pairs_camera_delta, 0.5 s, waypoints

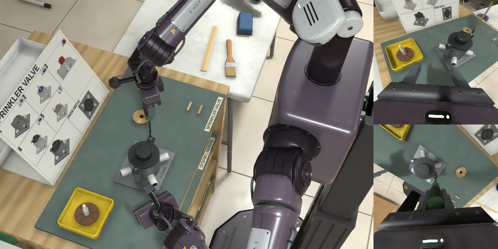R -110 -49 1478, 1 57 82, -34 -77 54, 29. L -126 218 1444, -45 -13 88, 82 -46 35, 76. Base. Camera 1434, 1 -58 -81

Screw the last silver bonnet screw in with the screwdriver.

R: position x=-3 y=-1 z=+0 rotation rx=+0.9 ry=-34.5 rz=-48.5 grip=-29 | L: position x=+0 y=+0 z=+0 rotation rx=+0.2 ry=-0.3 rz=+0.3 | base forward=+0 left=+0 turn_left=+0.0
